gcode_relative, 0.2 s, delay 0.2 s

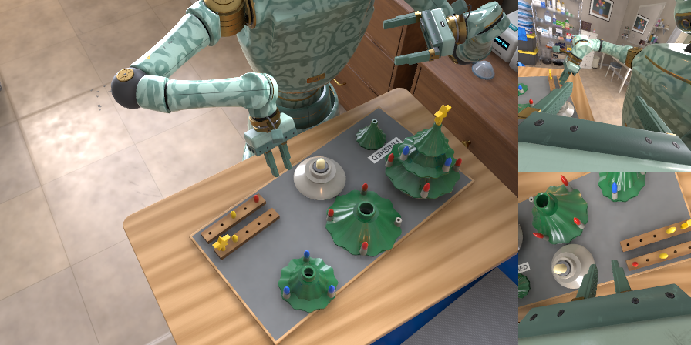R 488 -248 123, 41 9 -91, 20 -98 -1, 26. L 383 82 308, -29 -94 -16, -96 29 3, 110. Base. Camera 1138 -501 1115, -54 17 -82, 36 93 -5

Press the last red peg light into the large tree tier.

T1 G91 G1 X0.6 Y-19.8 Z-18.6 A0.0 B-0.3 C-0.7 S25.7
